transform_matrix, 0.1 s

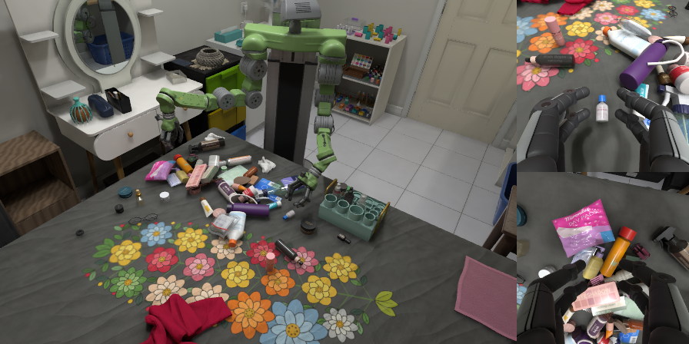R 390 -564 195, 0 0 -100, -94 33 0, 47, tips 19 -32 146, 18 31 146, -18 32 147, -18 -32 146. L 623 77 100, 53 -52 -67, -70 -72 0, 39, tips 18 27 147, 18 -27 147, -18 -27 147, -18 27 147. Base. Camera 1783 34 1163, -78 -8 -62, -13 99 3
right matrix: -0.329 -0.944 0.002 0.390 -0.944 0.329 0.001 -0.564 -0.001 -0.002 -1.000 0.195; gripper: 0.047; thumb: 0.019 -0.032 0.146; index: 0.018 0.031 0.146; middle: -0.018 0.032 0.147; ring: -0.018 -0.032 0.146
left matrix: 0.480 -0.698 0.532 0.623 -0.467 -0.716 -0.519 0.077 0.743 0.001 -0.669 0.100; gripper: 0.039; thumb: 0.018 0.027 0.147; index: 0.018 -0.027 0.147; middle: -0.018 -0.027 0.147; ring: -0.018 0.027 0.147
base: 0.000 0.000 0.000

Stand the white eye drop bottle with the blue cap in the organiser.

right matrix: -0.329 -0.944 0.001 0.391 -0.944 0.329 0.001 -0.564 -0.002 -0.001 -1.000 0.195
left matrix: 0.503 -0.701 0.505 0.623 -0.480 -0.713 -0.511 0.077 0.719 0.015 -0.695 0.111; gripper: 0.032; thumb: 0.018 0.023 0.146; index: 0.018 -0.022 0.146; middle: -0.018 -0.022 0.145; ring: -0.018 0.022 0.145
